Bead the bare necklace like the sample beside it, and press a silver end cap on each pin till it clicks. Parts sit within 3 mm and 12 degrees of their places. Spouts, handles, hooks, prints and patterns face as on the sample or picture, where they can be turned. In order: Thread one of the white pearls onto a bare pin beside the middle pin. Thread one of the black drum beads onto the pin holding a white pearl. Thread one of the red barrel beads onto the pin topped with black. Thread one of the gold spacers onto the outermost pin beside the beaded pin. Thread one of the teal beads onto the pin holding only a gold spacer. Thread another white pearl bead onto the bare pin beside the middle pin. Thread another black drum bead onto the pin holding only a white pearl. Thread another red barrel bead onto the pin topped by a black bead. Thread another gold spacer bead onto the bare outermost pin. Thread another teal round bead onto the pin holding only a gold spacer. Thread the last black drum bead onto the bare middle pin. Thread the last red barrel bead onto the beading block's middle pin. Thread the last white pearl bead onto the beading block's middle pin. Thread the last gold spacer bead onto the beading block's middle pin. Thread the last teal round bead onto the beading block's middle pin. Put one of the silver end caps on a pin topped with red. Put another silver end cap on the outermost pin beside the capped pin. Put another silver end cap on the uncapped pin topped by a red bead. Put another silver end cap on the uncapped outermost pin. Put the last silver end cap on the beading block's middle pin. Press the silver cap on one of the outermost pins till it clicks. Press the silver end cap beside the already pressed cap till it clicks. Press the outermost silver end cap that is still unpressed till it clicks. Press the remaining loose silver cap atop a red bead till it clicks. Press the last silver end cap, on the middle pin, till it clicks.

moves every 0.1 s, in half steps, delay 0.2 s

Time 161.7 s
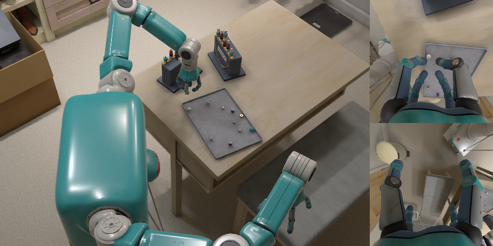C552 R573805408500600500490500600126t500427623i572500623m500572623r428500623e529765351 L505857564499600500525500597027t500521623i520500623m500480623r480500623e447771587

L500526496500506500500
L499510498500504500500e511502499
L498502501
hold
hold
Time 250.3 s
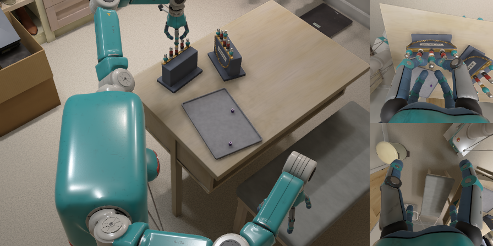C552 R573805408500600500490500600126t500427623i572500623m500572623r428500623e529765351 L491825615500600500496500600026t500520623i520500623m500481623r481500623e429756581

L499480498
hold
L498496501
hold
hold
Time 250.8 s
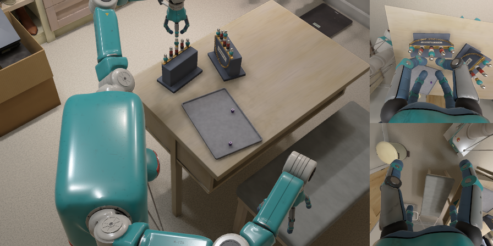C552 R573805408500600500490500600126t500427623i572500623m500572623r428500623e529765351 L491818615500600500495500600027t500520623i520500623m500480623r480500623e428755580

L514498516t500496500i496500500m500504500r504500500
L528498531t500495500i495500500m500505500r505500500
L537498540t500495500i495500500m500505500r505500500
L539500541t500495500i495500500m500505500r505500500
L536506539t500495500i495500500m500505500r505500500
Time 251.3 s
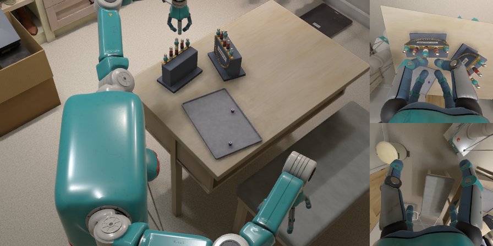C552 R573805408500600500491500600126t500427623i572500623m500572623r428500623e529765351 L495818619500600500495500600020t500516623i517500623m500483623r483500623e432757582

L529518533t500495500i494500500m500505500r506500500
L516534519t500495500i494500500m500506500r506500500
L505548506t500495500i494500500m500506500r506500500
L500554500t500495500i494500500m500506500r506500500
L499552498t500495499i494500499m500506499r506500499
